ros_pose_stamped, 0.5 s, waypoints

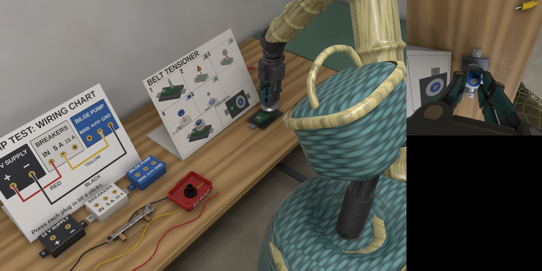R 667 -449 938, 0 0 -100, -100 1 0, 28. Base. Camera -140 439 1874, 59 -43 -69, -63 -78 -6
pose: {position: {x: 0.6668, y: -0.4488, z: 0.9381}, orientation: {x: -0.704, y: 0.711, z: 0.003, w: 0.001}}
gripper: {position: 0.0283}
base: {forward: 0.0000, left: 0.0000, turn_left: 0.000}

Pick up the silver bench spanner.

pose: {position: {x: 0.6664, y: -0.4481, z: 0.9563}, orientation: {x: -0.704, y: 0.711, z: 0.002, w: 0.000}}
base: {forward: -0.0001, left: 0.0000, turn_left: 0.000}
